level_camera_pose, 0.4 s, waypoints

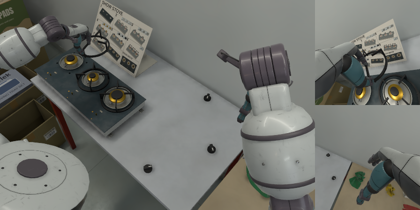R 286 601 487, 0 100 0, 77 0 63, 119, tips 21 -14 152, 30 130 154, 6 130 155. L -353 926 1112, 7 99 15, -37 16 -91, 27, tips 21 -25 153, 22 -90 155, 9 -55 79. Base. Camera 1183, 1 78 62, 100 -1 0
R572650372500600500577500563119t500500500i500500500m500500500 L412732528507599515463516409027t500500500i500500500m500500500 B500500500

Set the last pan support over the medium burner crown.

R571650372500600500577500563119 L387744531501599516497516401013t502473494i504528493
